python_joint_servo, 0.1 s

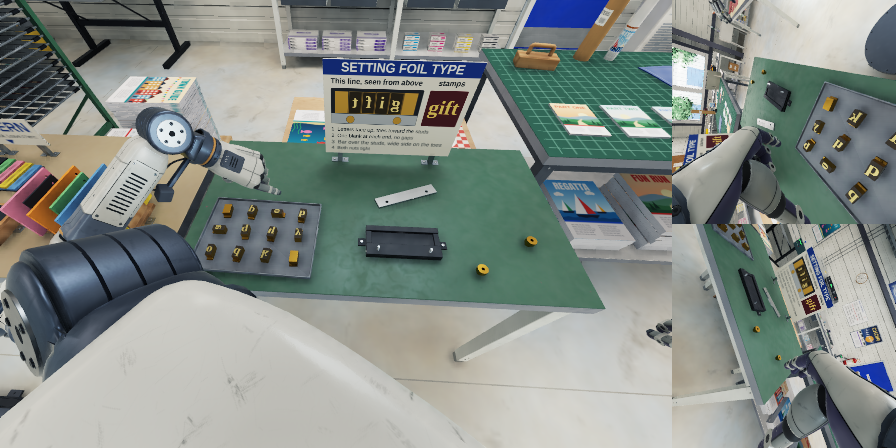R joints -5 55 15 124 75 -67 -47, 469 -340 208, 41 -11 -91, 48 87 10, 96, tips 15 -12 123, 21 106 124, 4 106 125, -13 107 122, -28 104 102. L joints -33 46 50 125 81 -81 -79, 355 474 186, 40 33 -86, -38 91 17, 72, tips 15 12 123, 15 -105 124, 6 -44 74, -10 -40 66, -21 -39 60. Torso joints 796. Base. Head 37 54. Camera 109 44 649, 47 36 -81, 60 -80 0
right.servo_j([-0.096, 0.957, 0.264, 2.160, 1.302, -1.175, -0.819])
right.gripper.move(0.096)
right.move_thumb(0.015, -0.012, 0.123)
right.move_index(0.021, 0.106, 0.124)
right.move_middle(0.004, 0.106, 0.125)
right.move_ring(-0.013, 0.107, 0.122)
right.move_little(-0.028, 0.104, 0.102)
left.servo_j([-0.584, 0.802, 0.880, 2.174, 1.408, -1.413, -1.380])
left.gripper.move(0.072)
left.move_thumb(0.015, 0.012, 0.123)
left.move_index(0.015, -0.105, 0.124)
left.move_middle(0.006, -0.044, 0.074)
left.move_ring(-0.010, -0.040, 0.066)
left.move_little(-0.021, -0.039, 0.060)
torso.move(0.796)
base.move(0.000, 0.000, 0.000)
head.move(0.646, 0.938)

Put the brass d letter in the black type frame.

left.servo_j([-0.603, 0.785, 0.882, 2.160, 1.415, -1.491, -1.418])
left.gripper.move(0.071)
left.move_index(0.015, -0.106, 0.124)
left.move_middle(0.007, -0.043, 0.074)
head.move(0.648, 0.935)
